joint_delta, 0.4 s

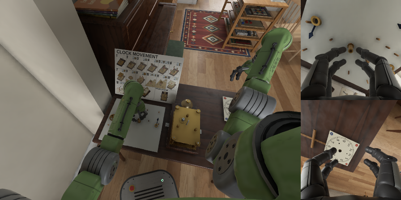R joints 46 29 64 17 55 -141 9, 462 -594 204, 0 0 -100, 100 0 0, 69, tips 18 -43 146, 18 43 147, -18 43 147, -18 -43 147. L joints -29 -6 63 47 47 -130 -4, 471 -21 44, 0 0 -100, -17 99 0, 23, tips 18 20 147, 18 -19 147, -18 -20 147, -18 20 146. Torso joints 687. Base. Camera 104 -18 742, 55 -12 -82, -21 -98 0

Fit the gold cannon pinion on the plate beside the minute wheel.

R500500500500500500500501i500500500m500500500r500500500 L499501501499500500501493t500495500i500505500m500505500r500496500 B500500500
